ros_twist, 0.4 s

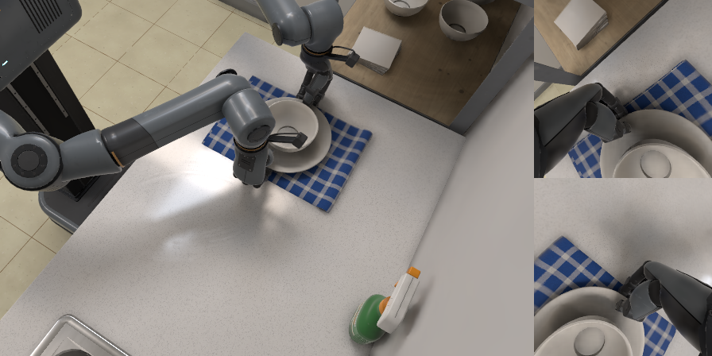R 639 78 24, -1 64 -77, 5 -77 -64, 0, tips 16 38 123, 24 53 125, 6 55 123, -13 52 121. L 641 261 25, 0 -63 -78, -4 -78 63, 0, tips 16 -38 123, 24 -54 124, 6 -54 124, -13 -52 121. Camera 836 -314 848, -20 39 -90, 86 51 4

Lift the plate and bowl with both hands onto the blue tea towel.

right_twist: {linear: {x: -0.001, y: -0.005, z: 0.007}, angular: {x: 0.00, y: 0.00, z: 0.00}}
right_gripper: {position: 0.019}
right_thumb: {thumb_x: -0.010, thumb_y: -0.111, thumb_z: 0.038}
right_index: {index_x: 0.007, index_y: 0.083, index_z: 0.028}
right_middle: {middle_x: 0.000, middle_y: 0.048, middle_z: 0.011}
right_ring: {ring_x: -0.003, ring_y: 0.046, ring_z: 0.005}
left_twist: {linear: {x: 0.000, y: 0.003, z: 0.009}, angular: {x: 0.00, y: 0.00, z: 0.00}}
left_gripper: {position: 0.019}
left_thumb: {thumb_x: -0.010, thumb_y: 0.113, thumb_z: 0.040}
left_index: {index_x: 0.005, index_y: -0.072, index_z: 0.023}
left_middle: {middle_x: 0.000, middle_y: -0.063, middle_z: 0.015}
left_ring: {ring_x: -0.003, ring_y: -0.051, ring_z: 0.009}
